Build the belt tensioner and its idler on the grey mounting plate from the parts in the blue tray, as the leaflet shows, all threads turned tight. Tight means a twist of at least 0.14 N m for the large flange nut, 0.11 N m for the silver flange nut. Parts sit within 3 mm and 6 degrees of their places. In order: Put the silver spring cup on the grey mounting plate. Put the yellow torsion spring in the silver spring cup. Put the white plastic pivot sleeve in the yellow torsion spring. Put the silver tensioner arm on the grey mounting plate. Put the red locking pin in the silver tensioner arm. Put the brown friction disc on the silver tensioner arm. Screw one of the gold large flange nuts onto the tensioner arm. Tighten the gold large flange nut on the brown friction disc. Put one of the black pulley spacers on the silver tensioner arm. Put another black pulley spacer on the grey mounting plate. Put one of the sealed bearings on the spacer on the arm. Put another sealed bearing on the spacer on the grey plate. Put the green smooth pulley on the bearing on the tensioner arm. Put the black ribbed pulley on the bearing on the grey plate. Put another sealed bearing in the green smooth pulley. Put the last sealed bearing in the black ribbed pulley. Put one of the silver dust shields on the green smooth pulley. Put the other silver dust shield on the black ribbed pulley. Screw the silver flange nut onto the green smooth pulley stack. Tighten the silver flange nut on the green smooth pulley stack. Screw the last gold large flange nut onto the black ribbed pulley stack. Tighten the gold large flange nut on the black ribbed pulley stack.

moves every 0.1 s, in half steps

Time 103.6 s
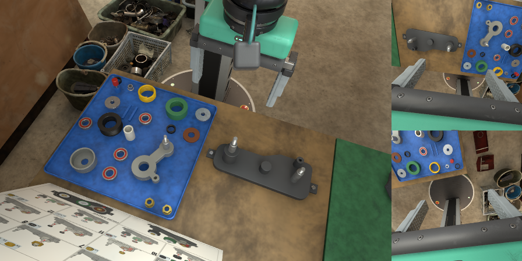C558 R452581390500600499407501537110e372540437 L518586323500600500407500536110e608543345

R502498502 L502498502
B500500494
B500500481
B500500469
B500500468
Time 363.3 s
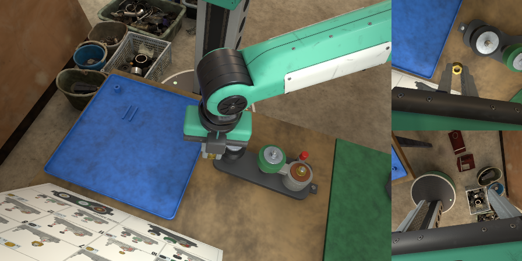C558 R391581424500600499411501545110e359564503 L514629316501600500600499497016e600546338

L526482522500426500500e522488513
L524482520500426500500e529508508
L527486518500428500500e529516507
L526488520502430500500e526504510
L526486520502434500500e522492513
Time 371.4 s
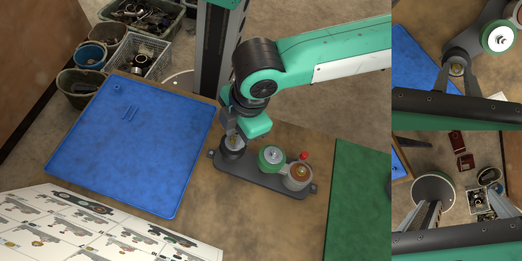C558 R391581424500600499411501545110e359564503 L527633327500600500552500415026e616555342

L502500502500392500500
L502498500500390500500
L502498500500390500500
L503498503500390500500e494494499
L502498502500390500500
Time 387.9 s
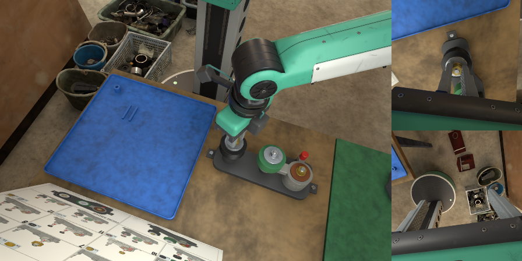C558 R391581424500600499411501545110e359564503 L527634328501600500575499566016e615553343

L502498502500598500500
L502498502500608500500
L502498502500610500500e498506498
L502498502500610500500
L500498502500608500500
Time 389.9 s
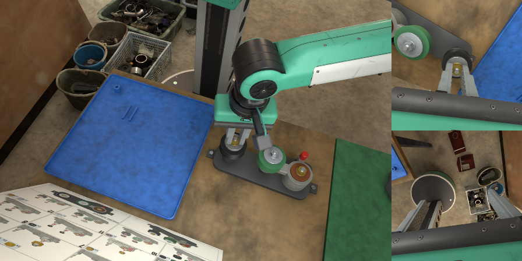C558 R391581424500600499411501545110e359564503 L527634328500600500401500514016e617559342

L502498502500610500500
L502498502500610500500e498500500
L502498502500610500500
L502498502500610500500
L502498502500586500500
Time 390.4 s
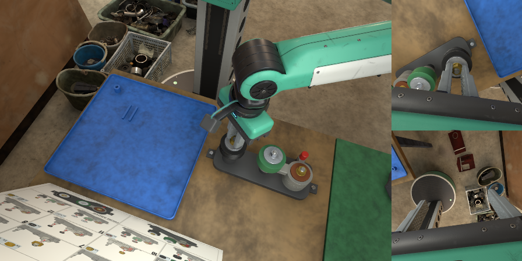C558 R391581424500600499411501545110e359564503 L527634328500600500458500591016e617560342

L502498502500542500500
hold
hold
L502498502500500500510
hold
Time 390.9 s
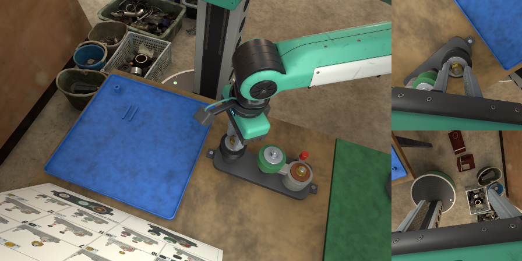C558 R391581424500600499411501545110e359564503 L527634328500600500467500595026e617561342

hold
hold
L500498500500492500500
L500498500500458500500e494490499
L502500502500420500500
L502498502500400500500
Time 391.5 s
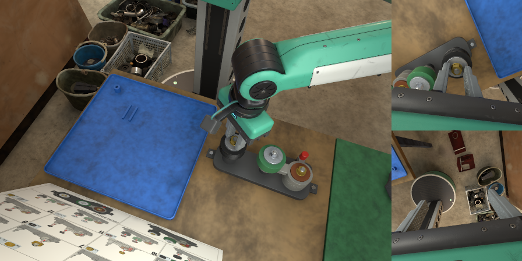C558 R391581424500600499411501545110e359564503 L527634328500600500441500581026e617560342

L502498502500396500500e496494499
L502498500500396500500
L502498500500396500500
L502500500500396500500e498494500
L502500502500396500500
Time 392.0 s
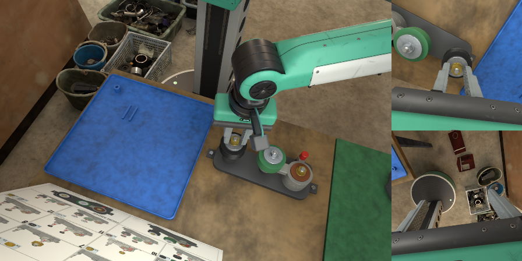C558 R391581424500600499411501545110e359564503 L527634328500600500400500499026e617559342

L502498502500396500500
L502498502500398500500
L502498500498398500500e496490499
L502498500498396500500
L502498502500396500500
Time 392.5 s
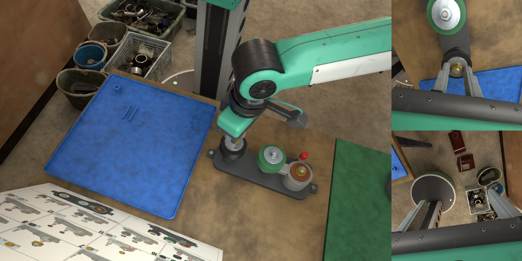C558 R391581424500600499411501545110e359564503 L527634327501600500443500418026e616557342

L502500502500396502500e496496499
L502500500500396502500
L500498502500396500500
L502498502500396500500e494494499
L502498502500398500500
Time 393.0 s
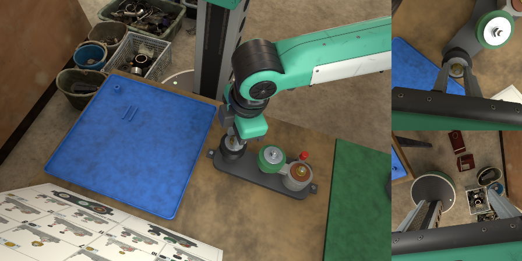C558 R391581424500600499411501545110e359564503 L527634328500600500534500406026e616556342

L502500502500398500500
L502500500500396500500e492494498
L502498500500396500500
L500498502500404500500
L502500502500440500500
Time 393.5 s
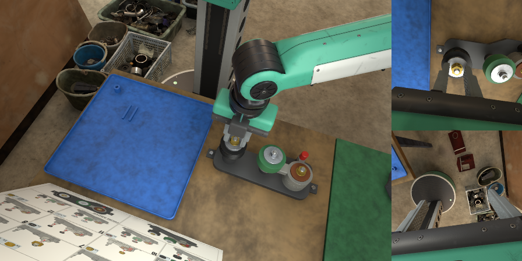C558 R391581424500600499411501545110e359564503 L527634328500600500596500471026e616555342

L502498500500476500500
hold
hold
L502500502498502500474
hold
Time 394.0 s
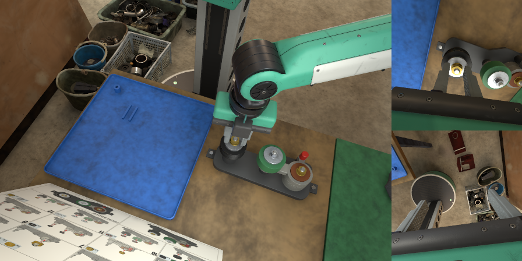C558 R391581424500600499411501545110e359564503 L527634328500600500598500481016e616555342

L502498502500500500500
hold
L502498502500506500500
L502498502500542500500e494496499
L502498502500582500500
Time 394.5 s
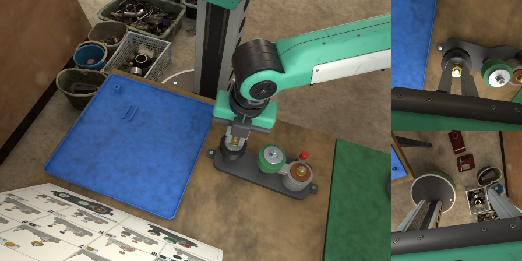C558 R391581424500600499411501545110e359564503 L527634328500600500595500469016e616555342

L502498502500602500500
L502498502500606500500e497506497
L502498502500606500500
L502498502500604500500
L502498502500606500500e497506497
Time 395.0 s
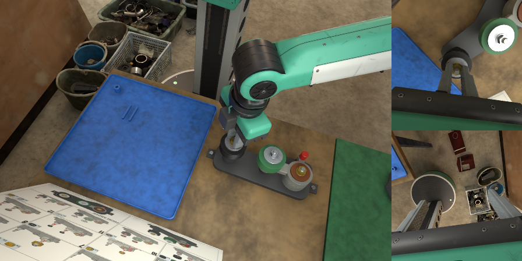C558 R391581424500600499411501545110e359564503 L527634328500600500521500402016e616557342

L502498502500606500500
L502498502500604500500e496500499
L502498502500604500500
L502498502500606500500
L502498502500606500500e498504498
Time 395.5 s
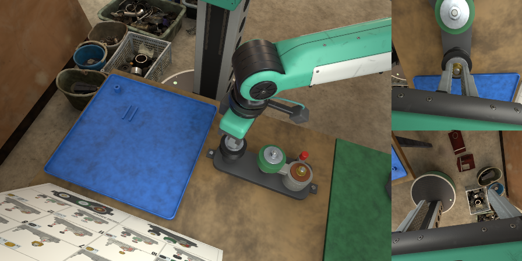C558 R391581424500600499411501545110e359564503 L527634328500600500439500421016e617558342

L502498502500606500500
L502498502500606500500
L502498502500606500500e498504498
L502498502500604500500
L502498502500606500500
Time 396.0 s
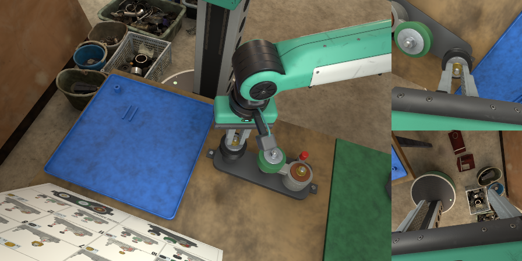C558 R391581424500600499411501545110e359564503 L527634328500600500400500506016e617559342

L502498502500606500500e497506497
L502498502500606500500
L502498502500598500500e496498499
L502498502500562500500
L502498502500524500500
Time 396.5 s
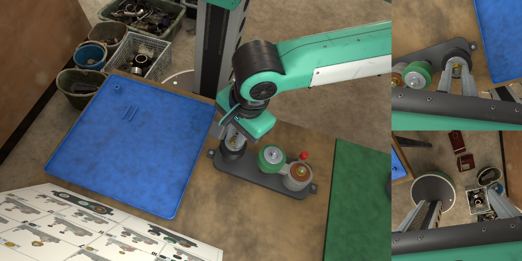C558 R391581424500600499411501545110e359564503 L527634328500600500437500578016e617560342

hold
hold
L502498502500500500510
L502498502500500500509
hold
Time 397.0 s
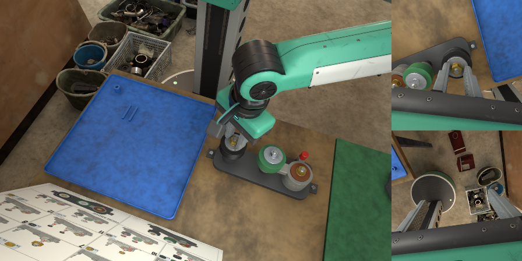C558 R391581424500600499411501545110e359564503 L527634328500600500439500579025e617560342

hold
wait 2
L502488502
L502470502
L502446502
L502426502500500500535
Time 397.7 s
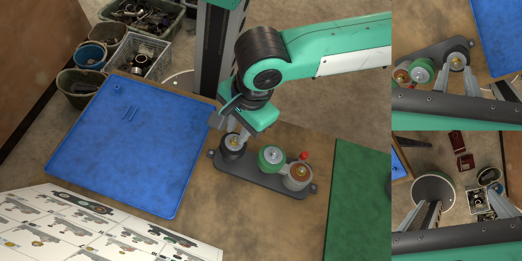C558 R391581424500600499411501545110e359564503 L527626328500600500439500579025e618558343

L500414508
L500410516e502464511
L500414527e500462510
L499422533e500470508
L499444531e499478506
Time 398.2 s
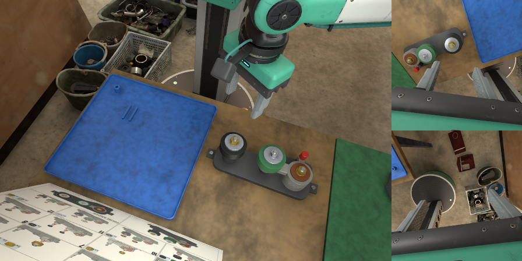C558 R391581424500600499411501545110e359564503 L527605333500600500439500579060e619550346

L501466521
L502484511
hold
hold
hold
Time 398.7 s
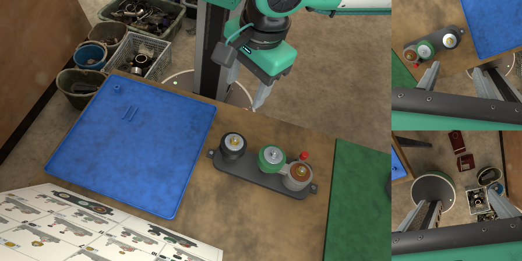C558 R391581424500600499411501545110e359564503 L527602335500600500439500579060e619548346

hold
hold
hold
hold
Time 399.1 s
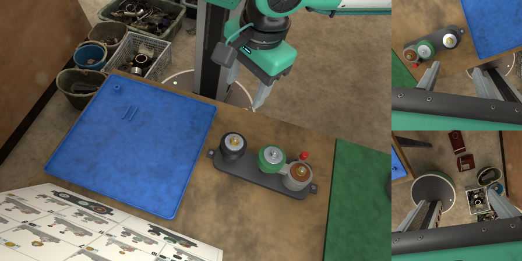C558 R391581424500600499411501545110e359564503 L527602335500600500439500579060e619548346

hold
L502498502
done
